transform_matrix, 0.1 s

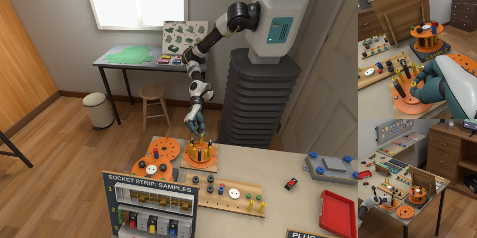R 401 -350 97, 57 44 -69, 64 -77 3, 1, tips 15 36 125, 16 59 125, 6 45 63, -10 43 56, -22 42 51. Base. Camera 978 -398 685, -76 -6 -65, -5 100 -4
matrix: 0.516 0.635 0.575 0.401 0.455 -0.772 0.444 -0.350 0.725 0.032 -0.688 0.097; gripper: 0.001; thumb: 0.015 0.036 0.125; index: 0.016 0.059 0.125; middle: 0.006 0.045 0.063; ring: -0.010 0.043 0.056; little: -0.022 0.042 0.051
base: 0.000 0.000 0.000

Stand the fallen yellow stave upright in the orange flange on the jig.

matrix: 0.514 0.634 0.577 0.400 0.445 -0.773 0.453 -0.352 0.733 0.024 -0.680 0.094; gripper: 0.000; thumb: 0.017 0.045 0.121; index: 0.017 0.050 0.122; middle: 0.006 0.045 0.062
